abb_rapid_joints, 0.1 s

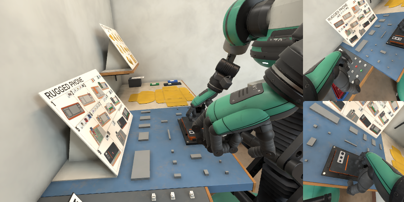R joints -2 30 -43 142 -13 -110 76, 276 -124 43, -12 7 -99, 85 -51 -14, 36, tips 15 12 112, 15 82 113, 6 44 74, -10 40 66, -22 39 59. L joints 19 48 -8 121 71 -81 -4, 427 199 166, -11 -12 -99, -75 66 0, 36, tips 15 -12 112, 15 -82 113, 7 -43 75, -10 -40 66, -21 -39 60. Torso joints 284. Base. Camera 604 399 349, -22 -92 -32, -96 25 -8
T_ROB_R: MoveAbsJ [-2.3,30.5,-43.1,142.1,-13.0,-109.6,75.7], vmax, fine, tool0;
T_ROB_R: g_MoveTo 35.8;
T_ROB_R: Set_thumb [15.0,12.0,111.7];
T_ROB_R: Set_index [14.8,82.1,112.8];
T_ROB_R: Set_middle [6.1,43.6,74.3];
T_ROB_R: Set_ring [-9.5,40.1,65.6];
T_ROB_R: Set_little [-21.7,39.1,59.3];
T_ROB_L: MoveAbsJ [18.9,48.4,-7.9,121.1,70.9,-81.4,-4.4], vmax, fine, tool0;
T_ROB_L: g_MoveTo 35.6;
T_ROB_L: Set_thumb [15.2,-11.9,111.9];
T_ROB_L: Set_index [15.3,-81.7,112.7];
T_ROB_L: Set_middle [6.5,-43.3,74.5];
T_ROB_L: Set_ring [-9.9,-40.0,66.0];
T_ROB_L: Set_little [-20.9,-39.3,59.5];
Set_torso [284.4];
Set_base [0.0,0.0,0.0];

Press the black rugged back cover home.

T_ROB_R: MoveAbsJ [-3.5,29.8,-43.0,140.9,-14.7,-109.7,78.4], vmax, fine, tool0;
T_ROB_R: Set_thumb [15.1,12.5,111.0];
T_ROB_R: Set_index [14.8,82.6,113.3];
T_ROB_R: Set_middle [6.1,43.6,74.4];
T_ROB_R: Set_ring [-9.5,40.6,65.2];
T_ROB_R: Set_little [-21.5,39.1,59.3];
T_ROB_L: g_MoveTo 36.1;
T_ROB_L: Set_thumb [14.4,-11.4,112.0];
T_ROB_L: Set_index [15.3,-81.9,113.2];
T_ROB_L: Set_middle [6.5,-43.3,74.6];
T_ROB_L: Set_ring [-9.9,-40.0,65.8];
T_ROB_L: Set_little [-21.4,-39.3,58.9];
Set_base [0.0,-0.2,0.0];
